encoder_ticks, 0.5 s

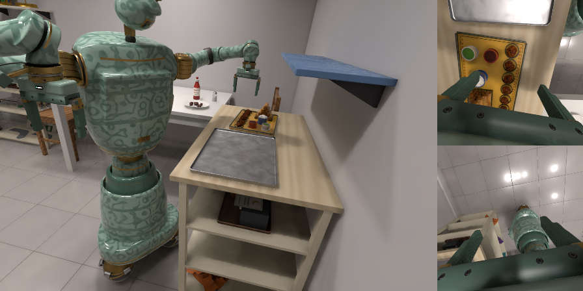R joints 133 78 -98 131 -116 128 -115, 362 -326 220, 0 0 -100, -82 -58 0, 110. L joints 93 118 -67 117 -124 127 -112, 256 552 200, 0 -1 -100, -93 -37 1, 110. Torso joints 238. Base. Camera 991 -428 460, -60 66 -44, 71 70 8
3559,2930,932,3543,729,3500,734,110,3109,3396,1287,3383,641,3490,773,110,238,0,0,2048

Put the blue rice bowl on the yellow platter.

done
